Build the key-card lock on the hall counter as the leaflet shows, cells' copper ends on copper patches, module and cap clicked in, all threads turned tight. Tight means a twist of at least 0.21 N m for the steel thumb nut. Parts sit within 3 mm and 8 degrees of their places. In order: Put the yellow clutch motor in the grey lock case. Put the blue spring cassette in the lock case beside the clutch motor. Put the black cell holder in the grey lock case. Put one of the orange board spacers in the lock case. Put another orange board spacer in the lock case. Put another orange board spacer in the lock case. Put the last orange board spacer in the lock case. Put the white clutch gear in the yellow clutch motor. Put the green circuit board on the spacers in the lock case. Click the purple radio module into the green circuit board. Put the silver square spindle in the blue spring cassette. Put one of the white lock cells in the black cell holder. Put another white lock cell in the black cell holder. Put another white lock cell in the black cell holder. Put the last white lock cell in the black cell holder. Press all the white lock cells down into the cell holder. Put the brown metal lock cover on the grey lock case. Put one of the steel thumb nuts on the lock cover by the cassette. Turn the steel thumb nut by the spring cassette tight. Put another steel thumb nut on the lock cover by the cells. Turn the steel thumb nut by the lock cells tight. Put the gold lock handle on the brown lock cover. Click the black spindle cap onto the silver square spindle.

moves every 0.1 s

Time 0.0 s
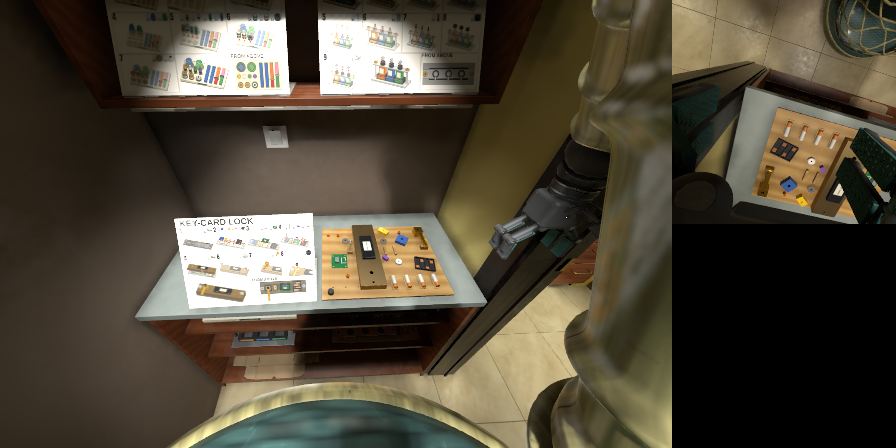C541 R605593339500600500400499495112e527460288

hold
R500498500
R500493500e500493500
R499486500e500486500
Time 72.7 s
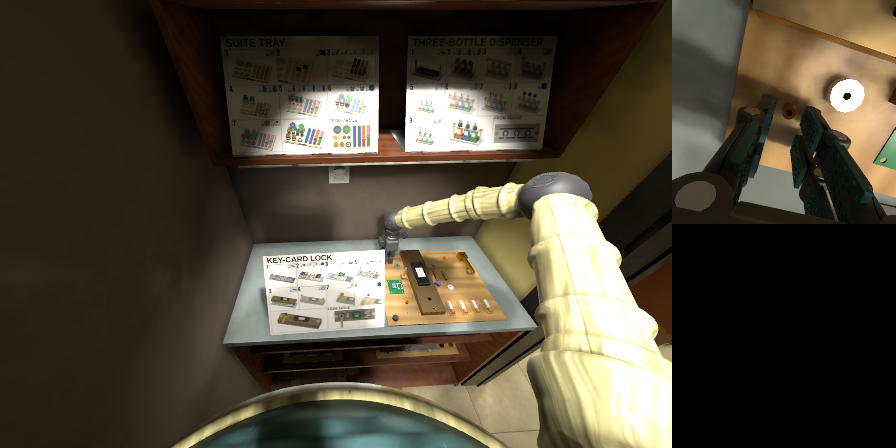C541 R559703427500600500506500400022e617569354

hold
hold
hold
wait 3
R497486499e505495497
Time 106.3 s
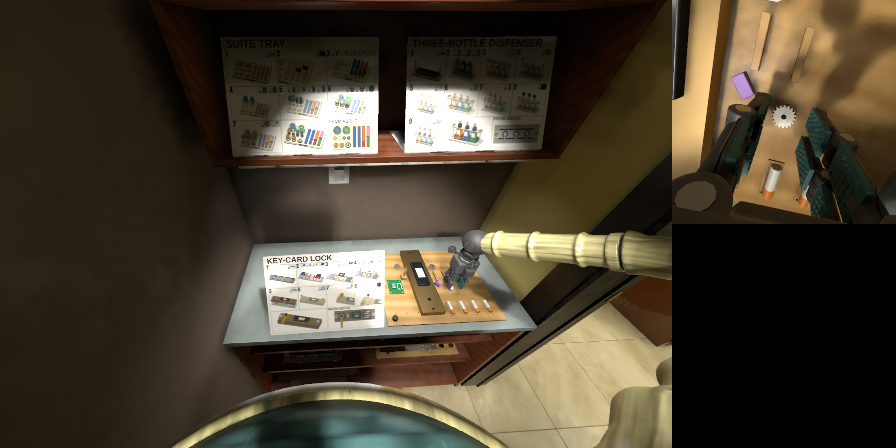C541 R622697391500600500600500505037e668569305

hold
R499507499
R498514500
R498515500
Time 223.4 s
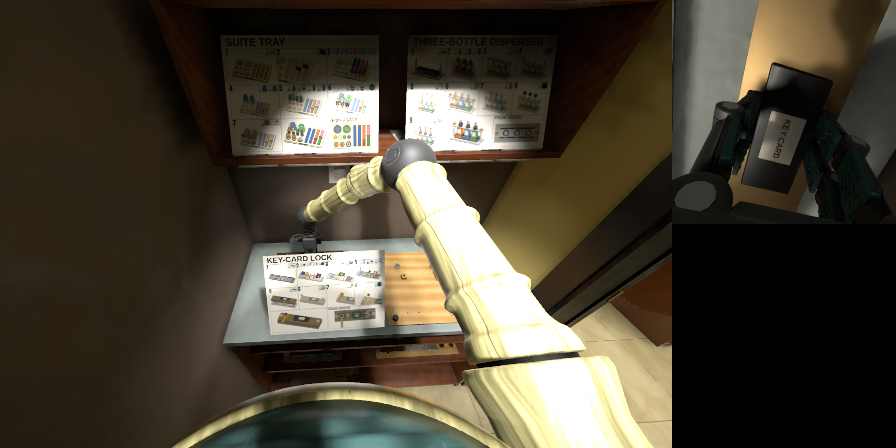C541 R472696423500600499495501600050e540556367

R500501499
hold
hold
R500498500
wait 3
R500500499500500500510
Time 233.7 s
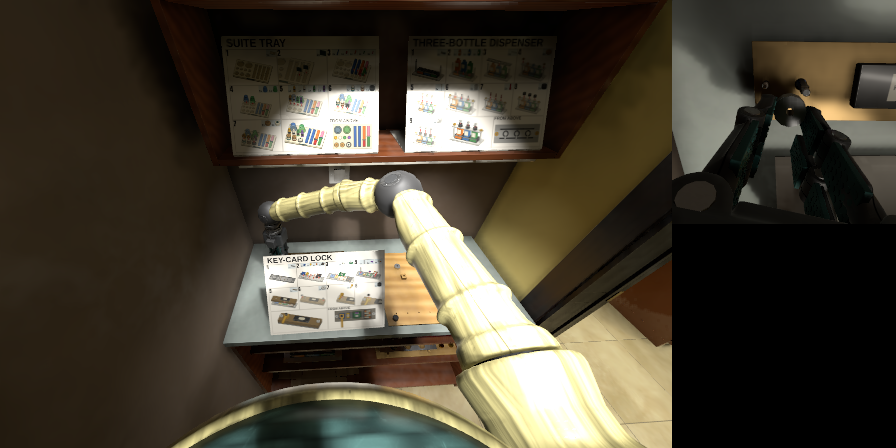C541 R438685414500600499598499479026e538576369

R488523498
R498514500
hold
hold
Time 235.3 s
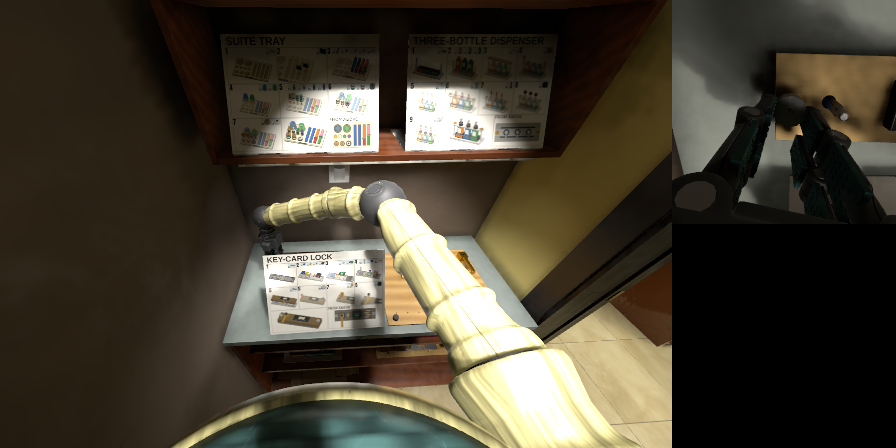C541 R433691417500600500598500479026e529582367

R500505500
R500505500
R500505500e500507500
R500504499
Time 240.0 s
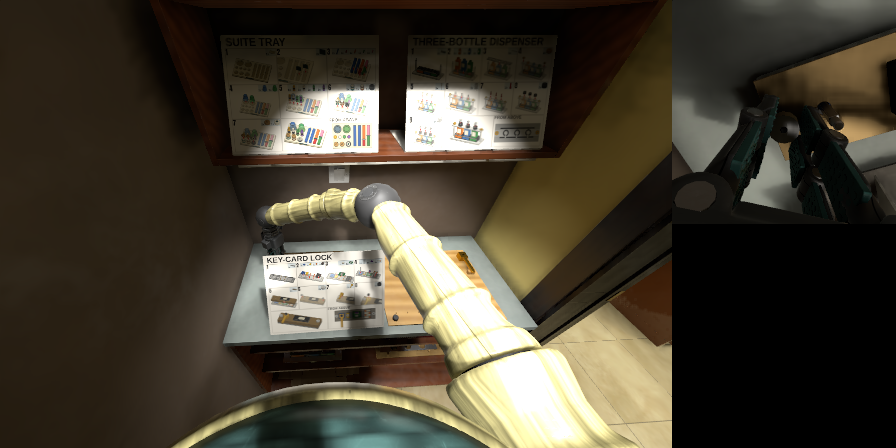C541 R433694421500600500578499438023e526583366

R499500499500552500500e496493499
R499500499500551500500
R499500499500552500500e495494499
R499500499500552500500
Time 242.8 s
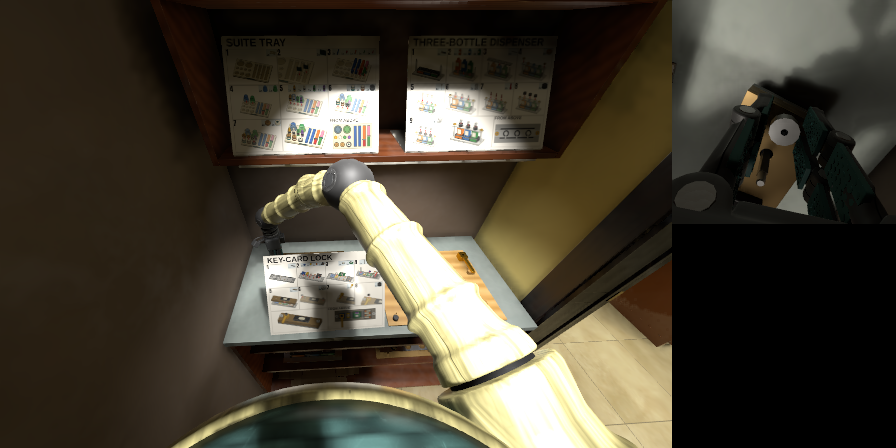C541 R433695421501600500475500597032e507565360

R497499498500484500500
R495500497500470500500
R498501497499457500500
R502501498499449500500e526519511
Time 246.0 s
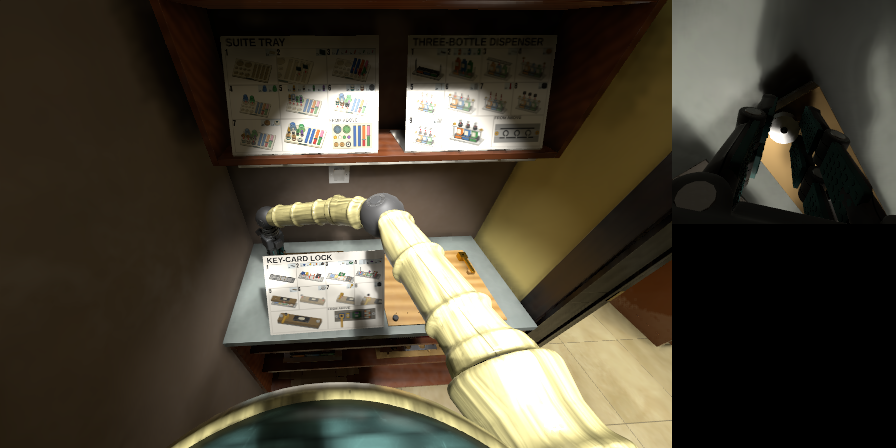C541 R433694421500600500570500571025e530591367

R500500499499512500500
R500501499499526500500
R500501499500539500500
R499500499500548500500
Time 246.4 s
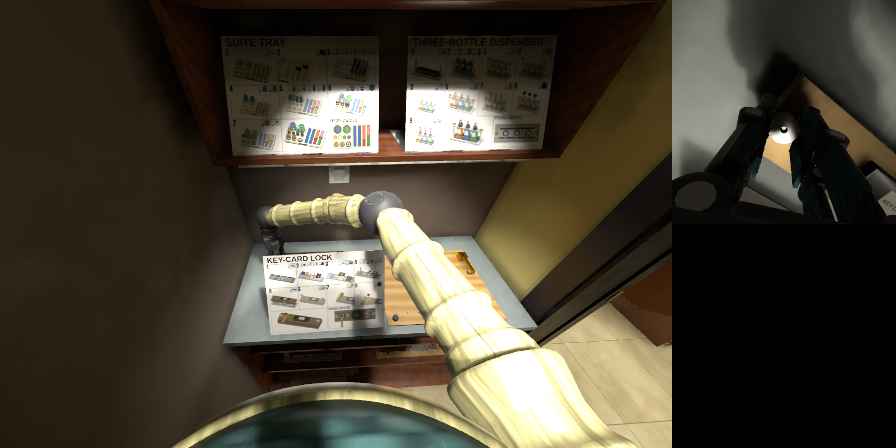C541 R434694422500600500594500534024e529589367

R499500499500551500500
R499500499500551500500e497496500
R499500499500552500500
R499500499500552500500
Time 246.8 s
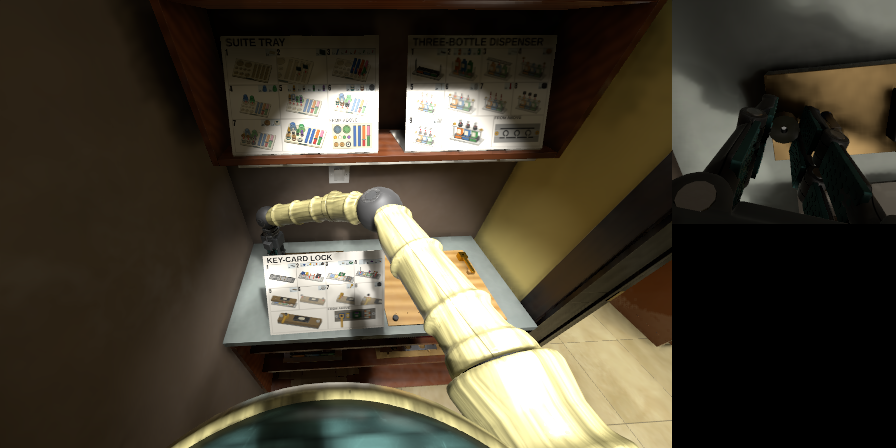C541 R433695421500600500591500458024e528586367

R499500499500552500500e495495500
R499500499500552500500
R499500499500551500500e497494499
R499500499500551500500
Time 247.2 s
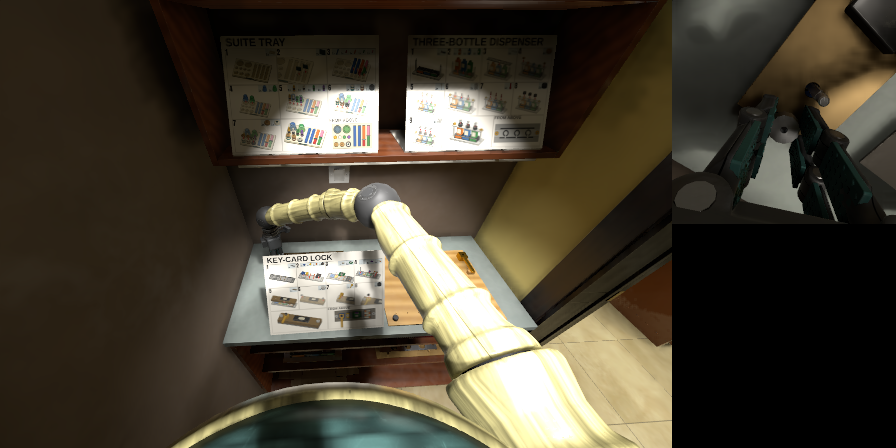C541 R433695421500600500535500406024e526583366

R499500499500552500500e496494499
R499500499500552500500
R499500499500551500500e494493499
R499500499500552500500
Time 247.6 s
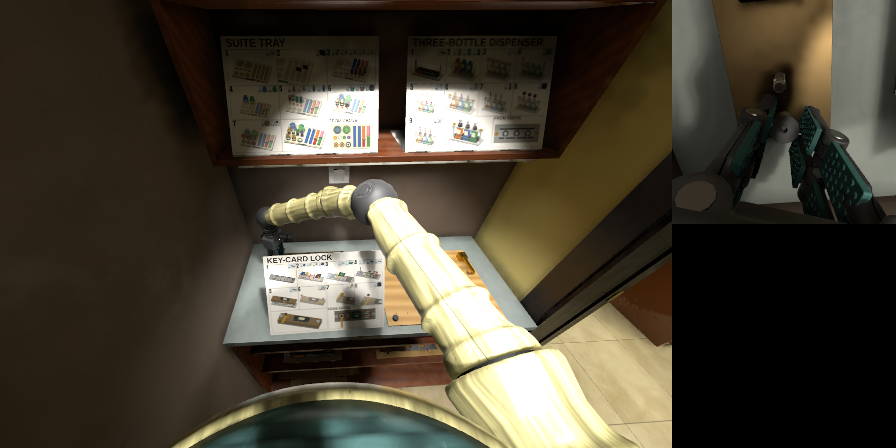C541 R433695421500600500459500409024e524580366

R500500499500552500500e495492499
R499501499500551500500
R499501499500552500500e493493498
R499501499500552500500
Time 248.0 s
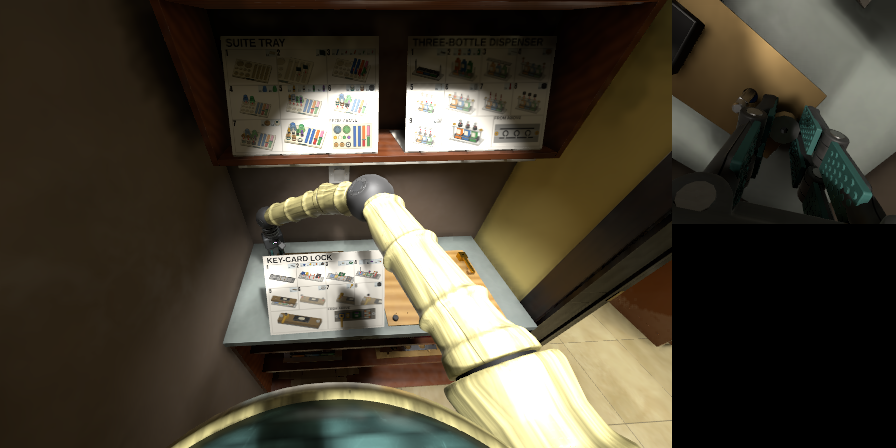C541 R433695421500600500407500464024e521577365

R500501499500552500500
R500501499500552500500e491493498
R500501499500553500500
R500501499500554500500
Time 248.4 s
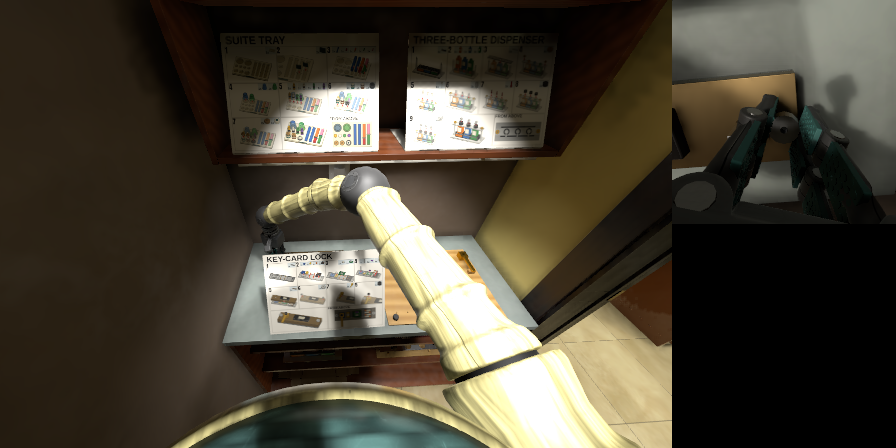C541 R434694421500600500409500542024e517571364

R500501499500554500500e489490496
R499501499500553500500
R500501499500547500500e490492496
R500501499500539500500
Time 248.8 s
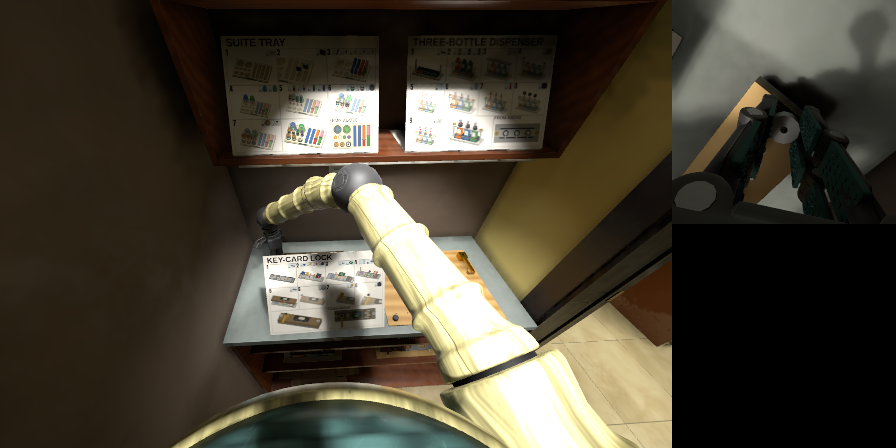C541 R434695421500600500462500592024e512568362

R500500499500523500500
R500500499500509500500
hold
hold
R500500500500500500500
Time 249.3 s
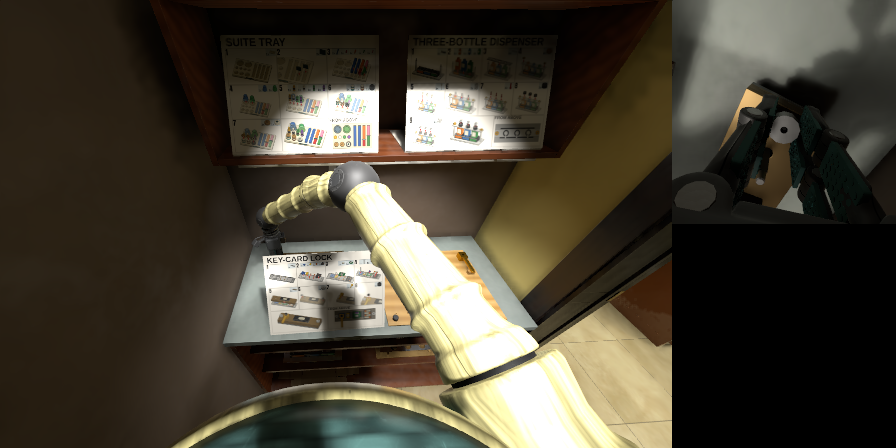C541 R434695421500600500476500597024e510566361

hold
hold
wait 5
R500500500500500500510
R500500500500500500508
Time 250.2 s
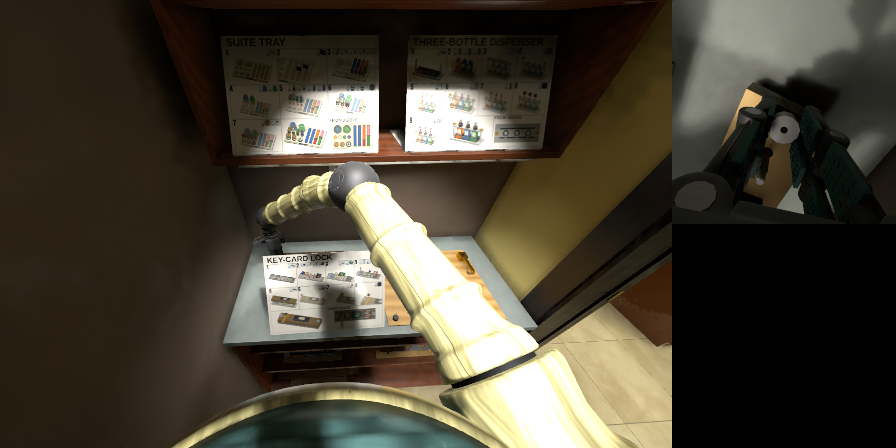C541 R434695421500600500476500597032e510567361

hold
hold
R500499500500498500500
R497500498500486500500
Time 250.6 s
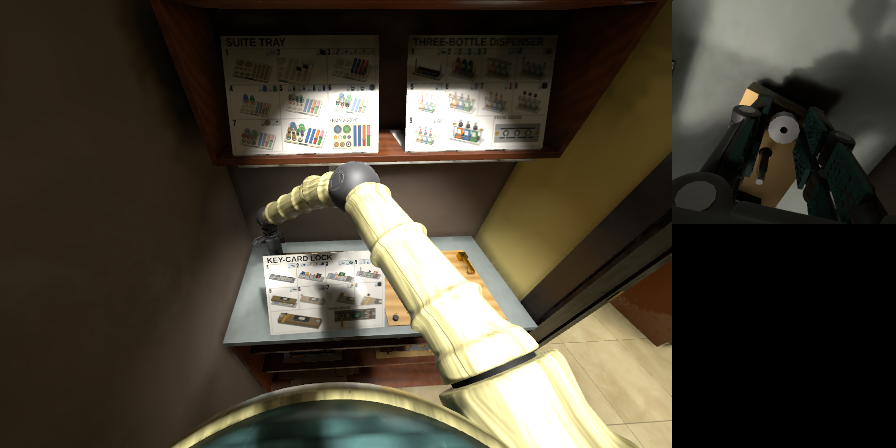C541 R434695421500600500472500596032e510567361

R494500496500473500500e504508503
R496501496500460500500e519518508
R501500498500451500500e525519509
R505500500500448500500
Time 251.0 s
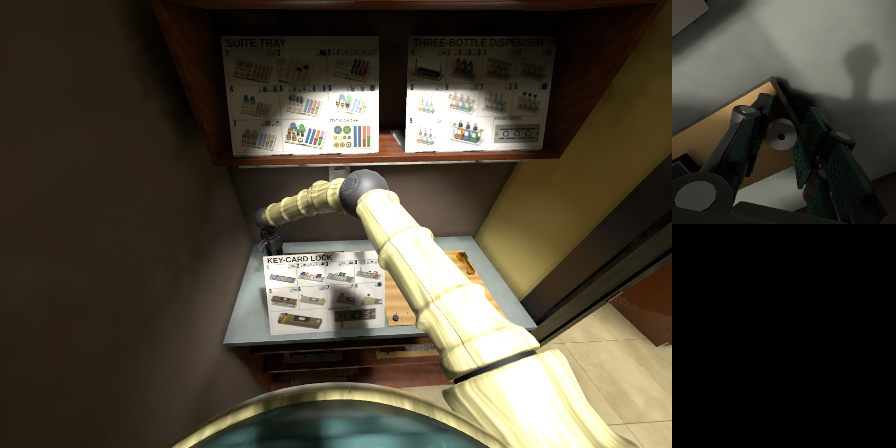C541 R433695420500600500420500560032e517573364

R504499501500448500500e512511505
R501499502500448500500e511513504
R500501503500448500500
R500501504500448500500
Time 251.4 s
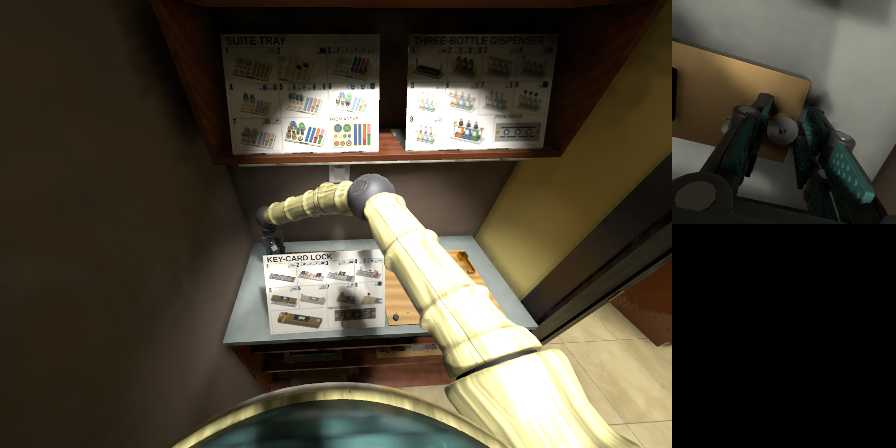C541 R434694421500600500401500486032e521576365

R498499503500449500500
R497499502500449500500
R496500500500448500500
R496501499500448500500e505514501
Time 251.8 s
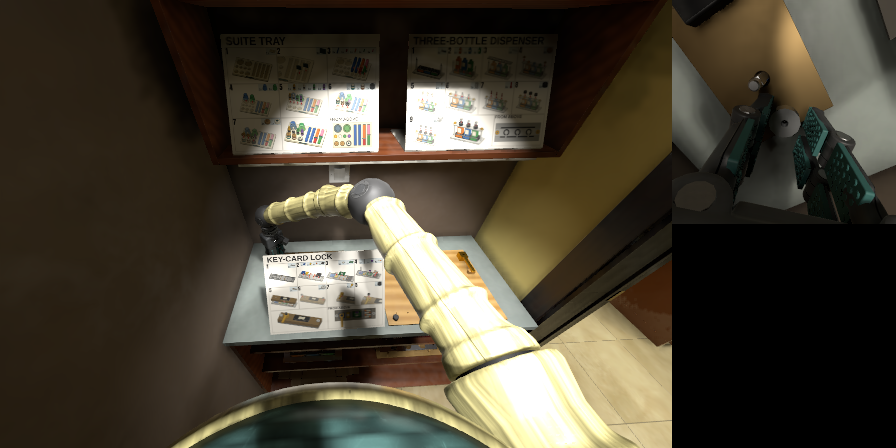C541 R432694422500600500439500421032e522579366

R497500498500448500500e508513501
R498500498500448500500
R499500497500449500500e504507501
R500499496500449500500
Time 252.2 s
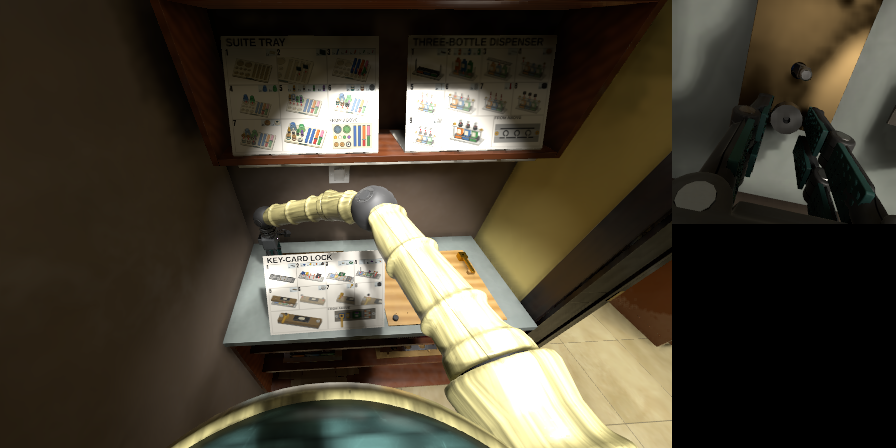C541 R431695421500600499513499401032e524585366

R502500497500449500500e508504501
R503500497500448500500
R503500498500448500500e508504501
R503500500500449500500
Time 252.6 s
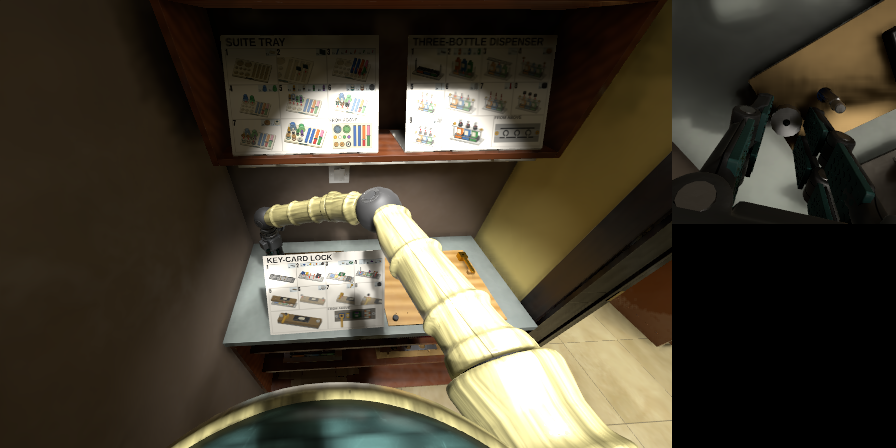C541 R433694420500600500579500439032e527586367

R503500501500449500500e506506501
R502500502500449500500
R502500503500450500500e505507500
R500499503500451500500
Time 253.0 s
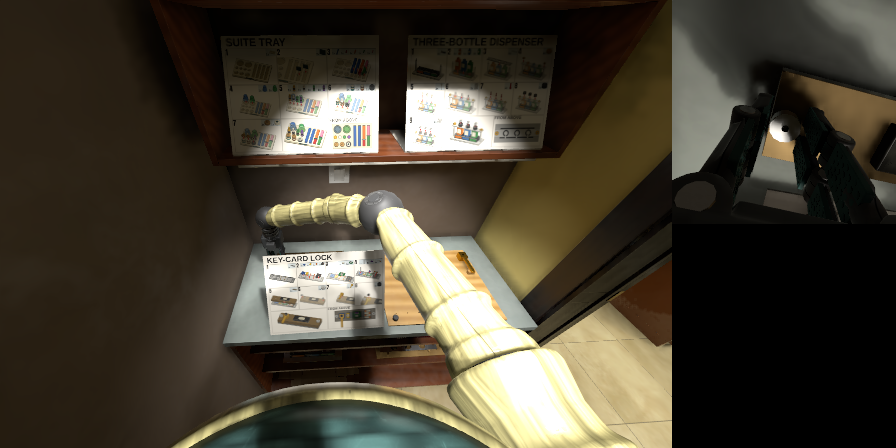C541 R433694421500600500599500511032e529588367

R499500502500451500500e500507500
R499500500500455500500
R500500498500461500468
R501499499500474500500
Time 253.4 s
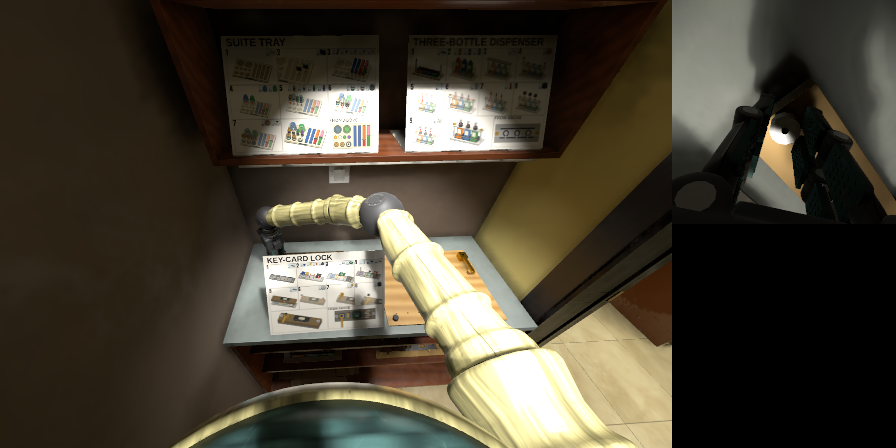C541 R434695421501600500574499567024e530590367

R501500499500489500500e501504501
hold
hold
R500500499499509500500
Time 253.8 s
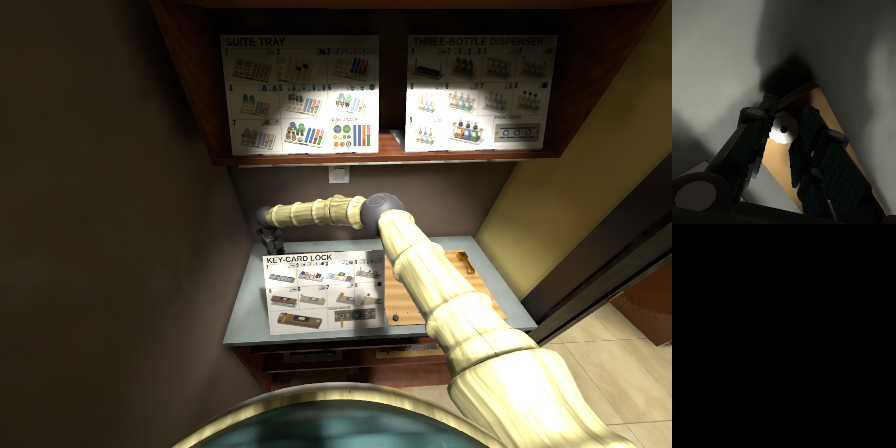C541 R433694421500600500572499570023e530590367

R500500499499523500500
R500500499500536500500
R499500499500546500500
R499500499500551500500
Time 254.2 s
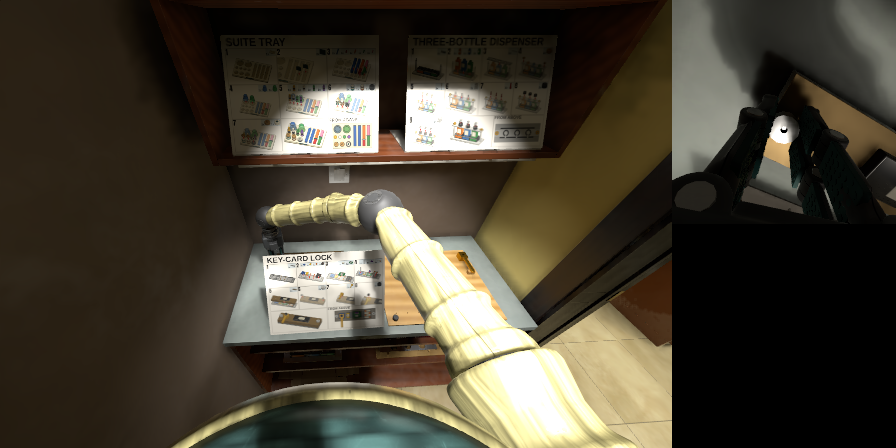C541 R433694422501600500598499519023e529588367

R499500499500551500500e498494499
R500500499500552500500
R500500499500552500500e497495500
R500500499500552500500
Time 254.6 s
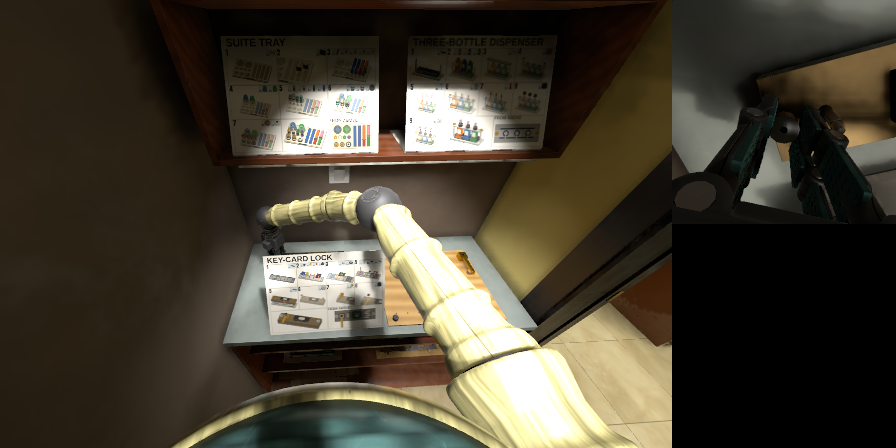C541 R434695421500600500583499445023e527585367

R499500499500552500500e496493499
R499500499500552500500
R499500499500551500500e495492499
R499500499500551500500e498494499
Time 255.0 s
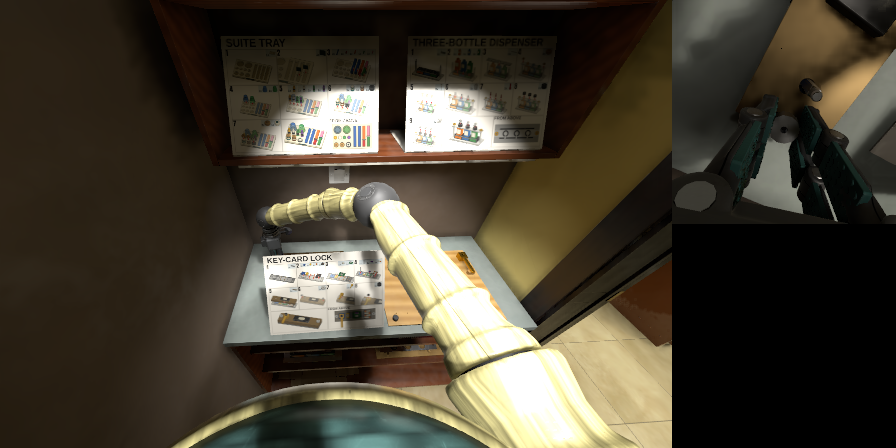C541 R434695421500600499520499402023e525582366

R499500499500552500500
R499500499500552500500e495493499
R499500499500552500500
R500500499500551500500e494491499
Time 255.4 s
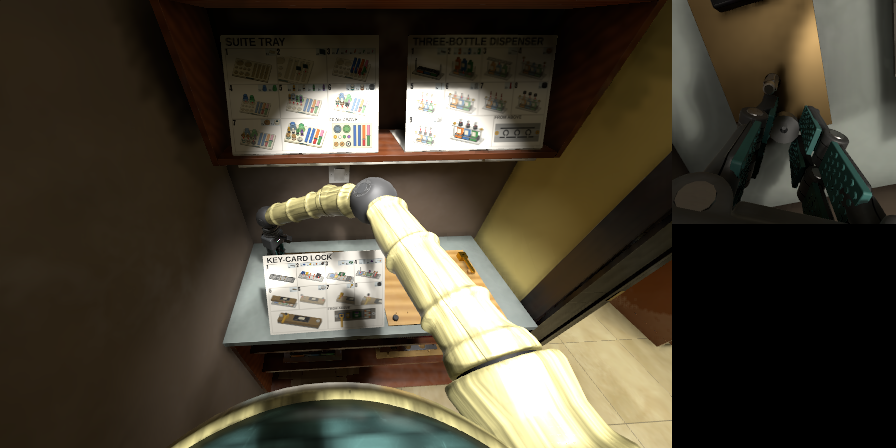C541 R434695421500600499453500412023e523579366

R500500499500552499500
R499500499500552499500e491494498
R499500499500552500500
R500500499500553500500
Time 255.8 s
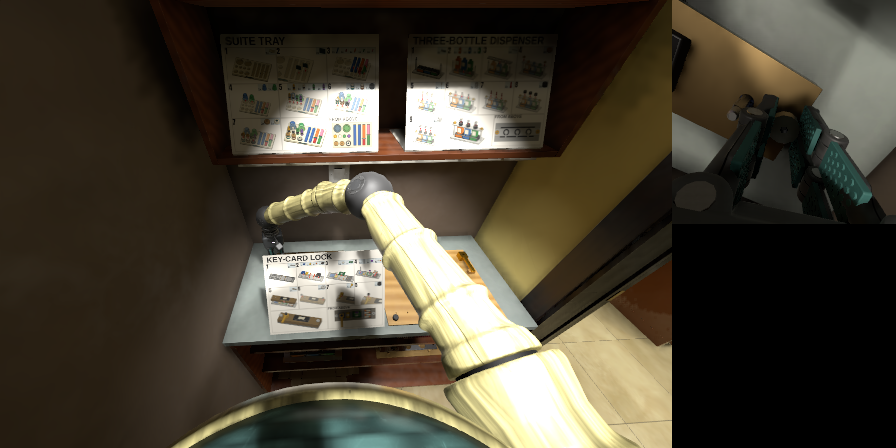C541 R433694421500600500402500480023e520575365

R500500499500553500500e490491498
R499500499500554500500
R500500500500555500500e489490496
R500500500500554500500e491491496
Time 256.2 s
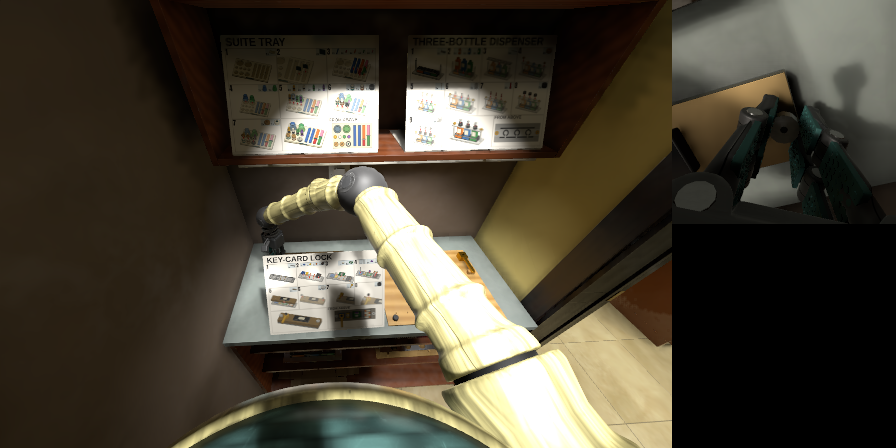C541 R434694422500600500419500558023e515570364

R500500500500553499500
R500500500500548499500e488491495
R500500500500540500500
R500500500500525500500
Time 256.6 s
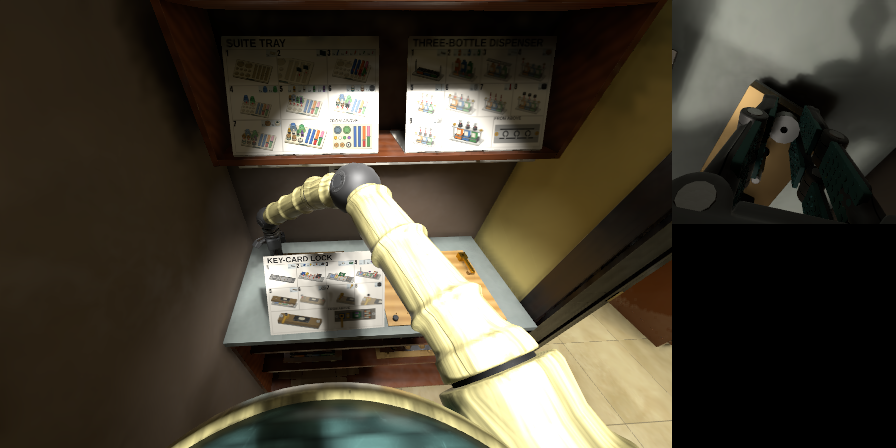C541 R434695421500600500471500596023e511568362

hold
R500500500500502500500
hold
R500500500500500500510
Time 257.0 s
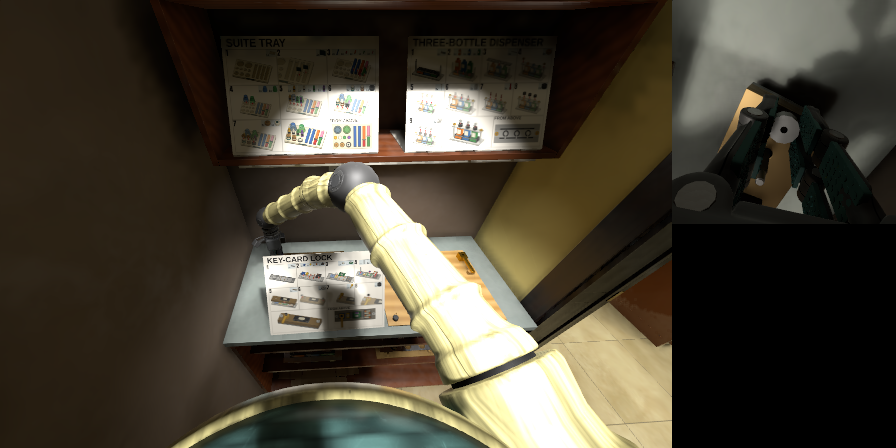C541 R434695421500600500475500597023e510567361

R500500500500500500509
hold
R500499500
R500499500500499500500
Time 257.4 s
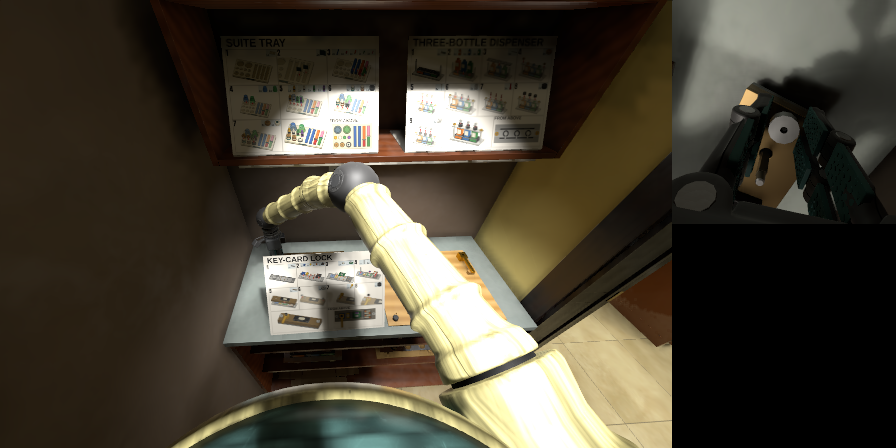C541 R434695421500600499475501597032e510567361

R497499498500489500500
R494500496500476500500e503507502
R496501496500463500500e519517507
R501500498500452500500e526521510
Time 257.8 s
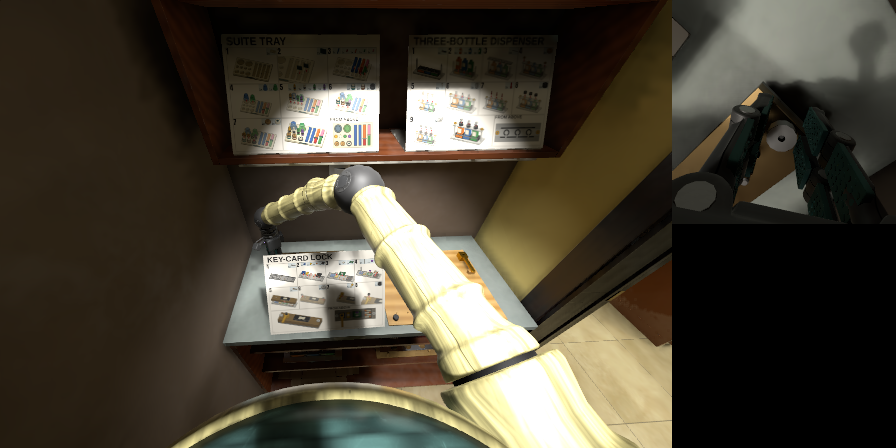C541 R432694420500600499437501578032e514569363

R504499501500447500500
R504499502500447500500e514510504
R501500501500449500500
R500500502500449500500e509512503
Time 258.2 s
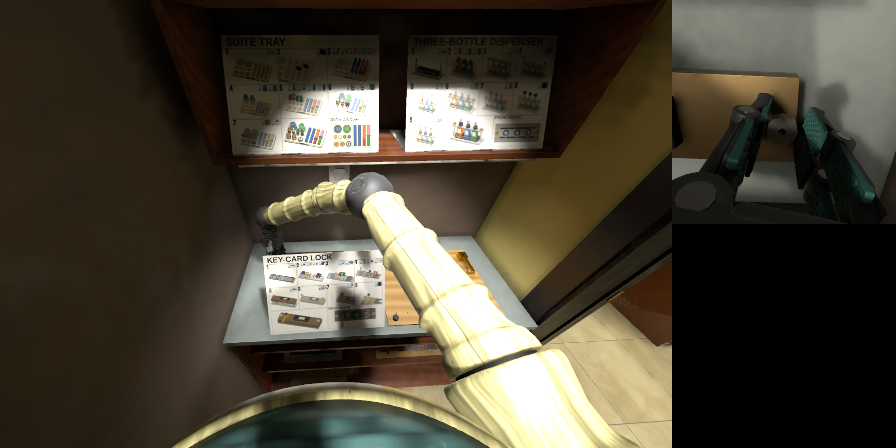C541 R433694421500600500400500510032e521575365

R500501503500448500500
R500501504500448500500
R497499502500448500500
R495499500500449500500e504513501
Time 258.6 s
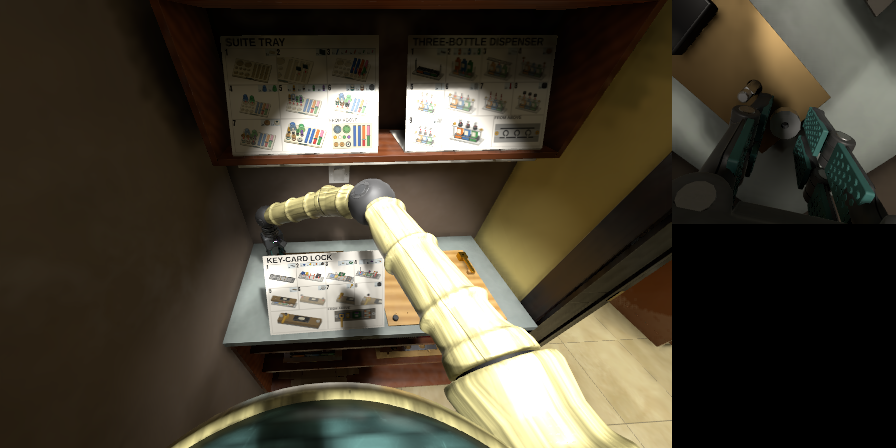C541 R433694422500600500423500436032e522580366

R496500500500448500500
R498500499500449500500
R498500498500448500500e503505500
R498500496500448500500
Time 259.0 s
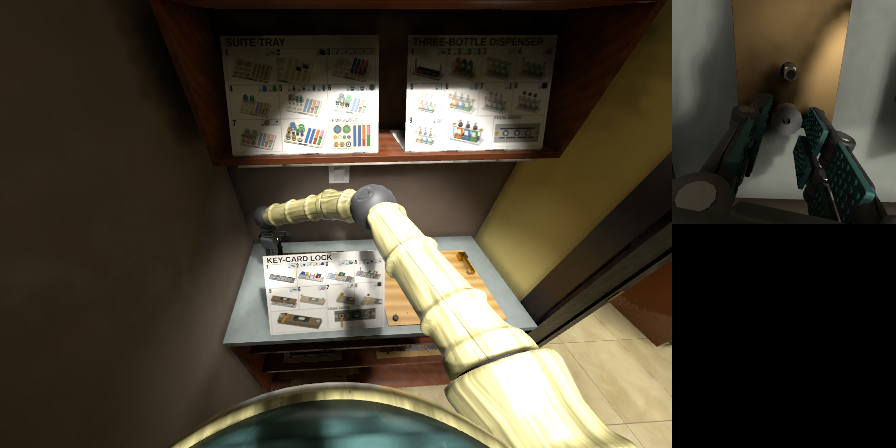C541 R431695422501600500490500400032e523584366

R500500496500449500500e508506501
R502500497500449500500e510506501
R503500497500449500500
R502500497500448500500e507503501
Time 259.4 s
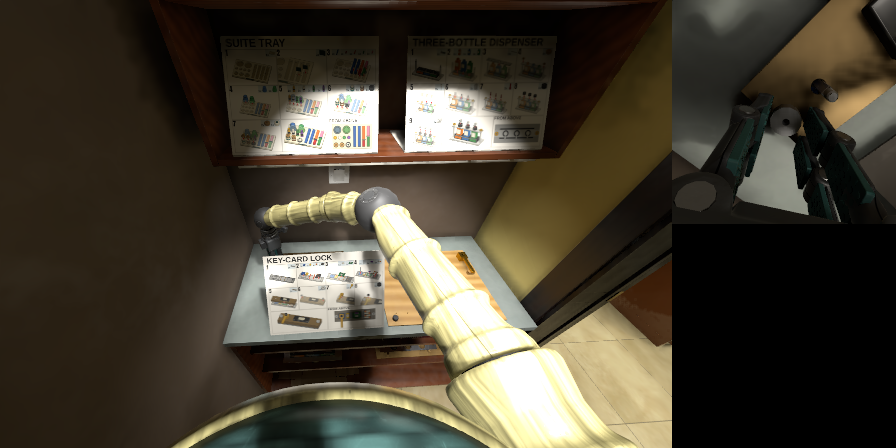C541 R432695420501600500563500422032e526586366

R502500499500448500500
R503500501499449500500e508507500
R503499503499450500500
R502500504500450500500
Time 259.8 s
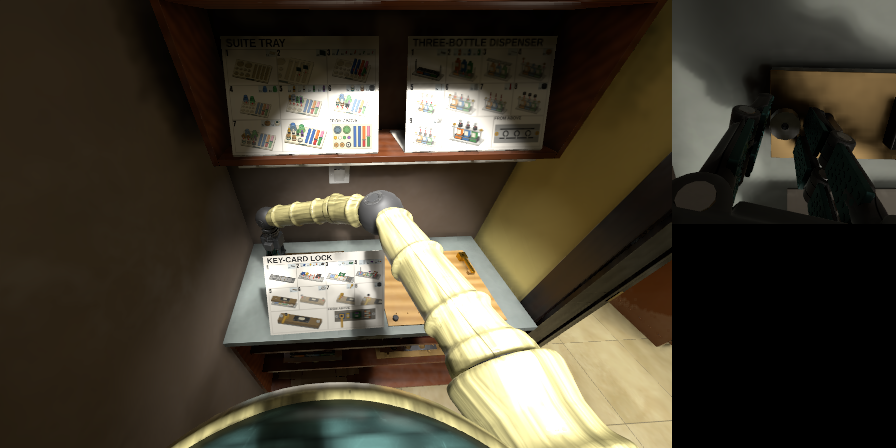C541 R433695421501600499599499488032e529588367

R500499503500450500500e502507500
R499500501500451500500
R500501500500454500500
R500499499500460501500e502503501
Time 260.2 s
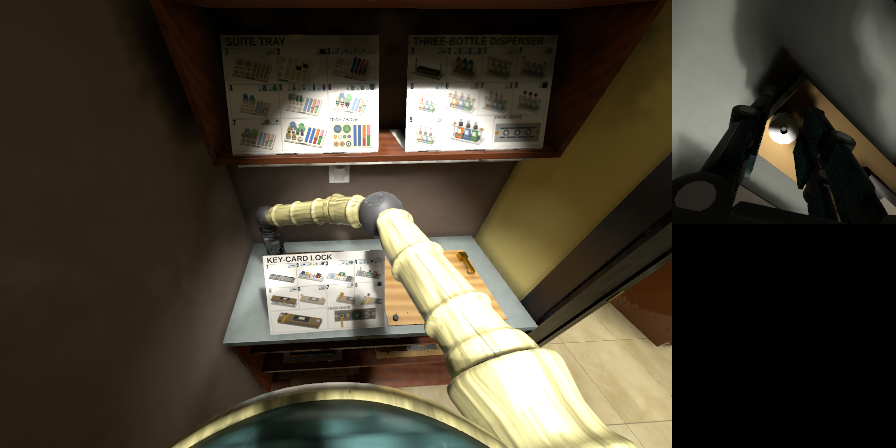C541 R433694422501600500583500556032e529590367

R500500498500470500468
R501500499500486500500
hold
R500500500500500500500
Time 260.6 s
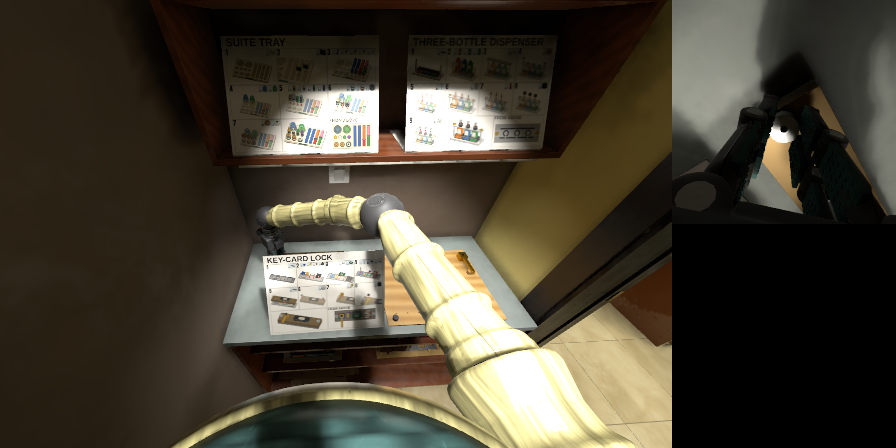C541 R434695421500600500571500571023e530591367

R500500500500506500500
R500500500500520500500e500500500
R499500500500534500500
R500500500500544500500
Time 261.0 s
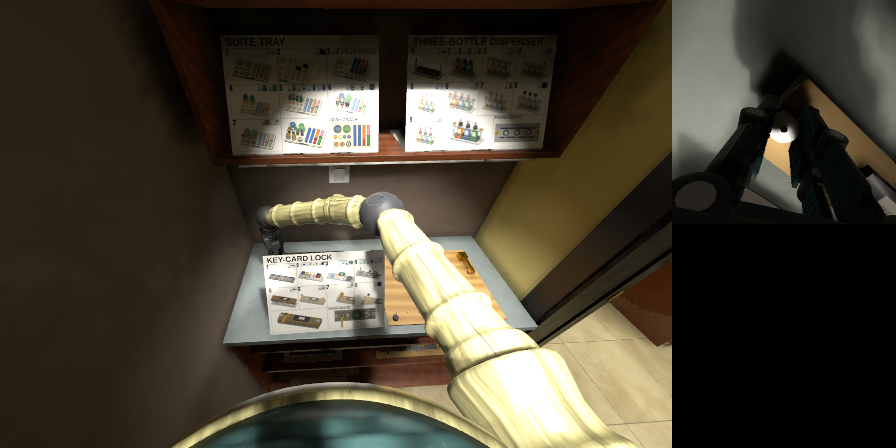C541 R433694421500600500591500541023e530590367

R500500500500549500500
R500500500500552500500
R499500500500552500500e496491499
R499500500500552500500e497493499
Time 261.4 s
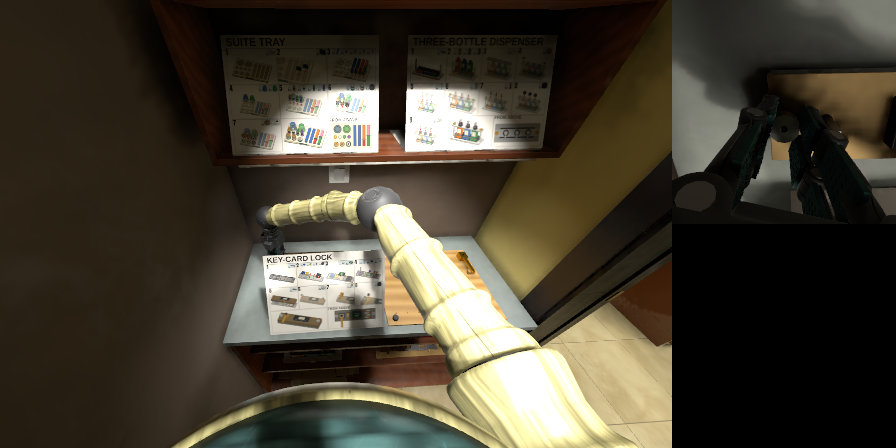C541 R433694421500600499594500466023e528586367

R500500500500552500500e497495500
R500499500500552500500
R500499500500551500500e496494500
R500499500500551499500
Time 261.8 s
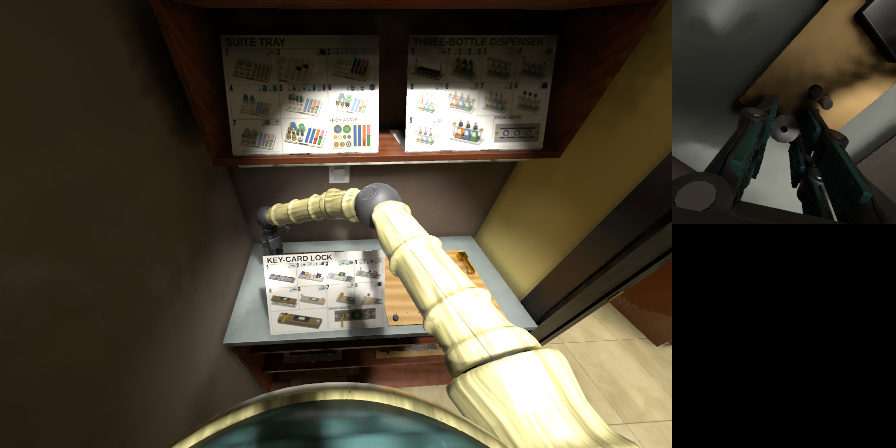C541 R434695421500600500542500409023e526583366

R500499500500552499500e495495499
R499499500500552500500
R500499500500552500500
R500500500500552500500e493492499
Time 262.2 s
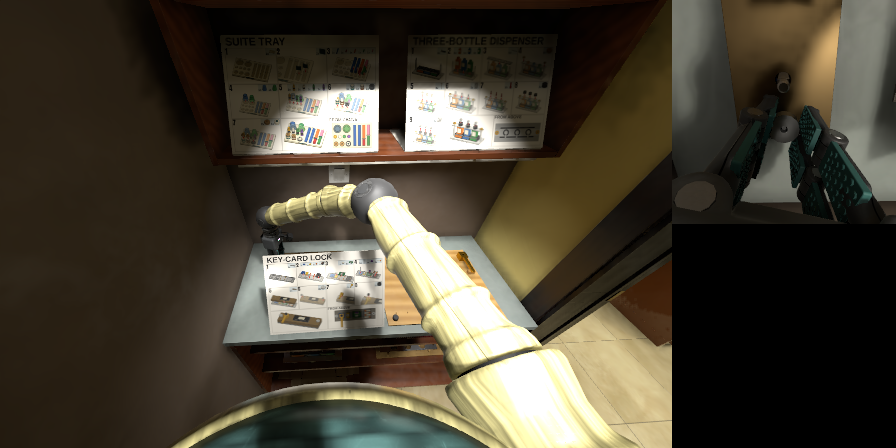C541 R433694421500600500466500406023e524579366

R500500500500552500500
R500500500500552500500e495493499
R500500500500551500500
R500500500500552500500e493492498
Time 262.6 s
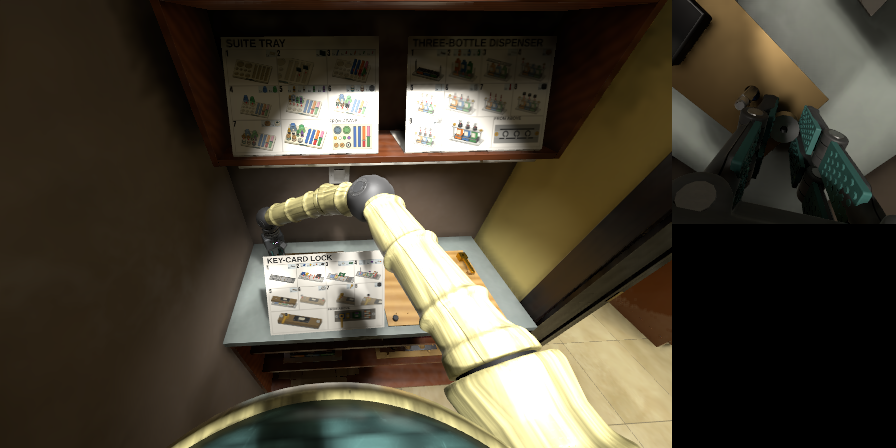C541 R434695421500600500409500458023e521577365

R500500500500553500500
R500500500500553500500
R500500500500554500500e491491497
R500500500500554500500
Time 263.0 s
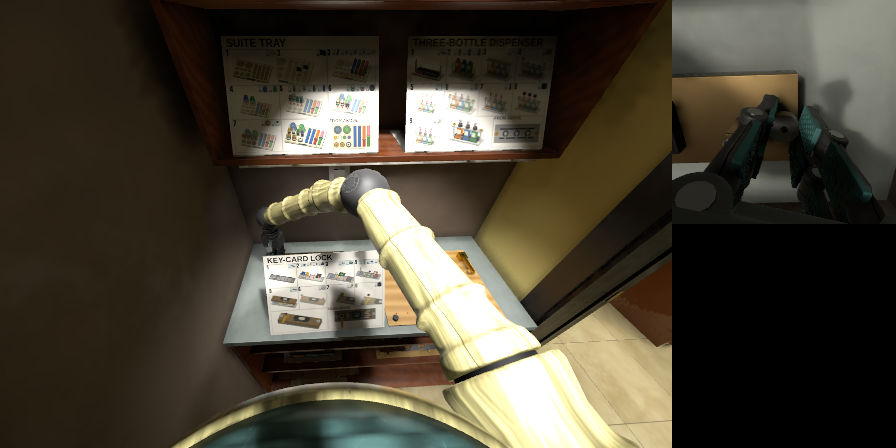C541 R434695421500600500407500536023e517572364

R500500500500555500500e488490496
R500500500500554500500
R500500500500549499500e489492495
R500500500500541499500
